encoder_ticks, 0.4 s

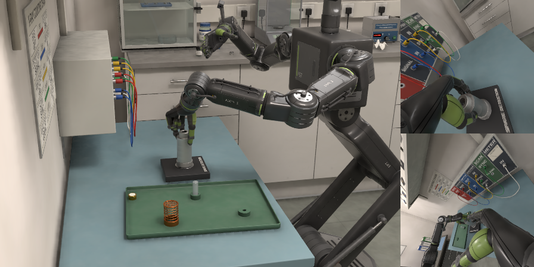R joints -4 65 33 133 114 -53 81, 354 -203 1145, -1 100 -6, 96 -1 -27, 96, tips 15 -12 123, 21 106 124, 4 106 125, -13 107 122, -28 104 102. L joints 76 31 -65 67 97 -74 -45, 584 129 917, 1 1 -100, -25 97 1, 38, tips 17 -18 124, 24 -71 125, 5 -73 125, -10 -41 57, -22 -41 52. Torso joints 364. Base. Camera 987 1615 1519, -27 -89 -36, -96 29 0
1999,2784,2428,3564,3341,1442,2968,96,15,-12,123,21,106,124,4,106,125,-13,107,122,-28,104,102,2915,2404,1306,2812,3154,1203,1535,38,17,-18,124,24,-71,125,5,-73,125,-10,-41,57,-22,-41,52,364,0,0,2048

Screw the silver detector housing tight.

2000,2785,2426,3563,3341,1444,2968,96,15,-12,123,21,106,124,4,106,125,-13,107,122,-28,104,102,2964,2269,1318,2532,3223,982,1113,23,16,-50,115,22,-54,120,5,-57,120,-10,-43,56,-21,-41,52,364,0,0,2048
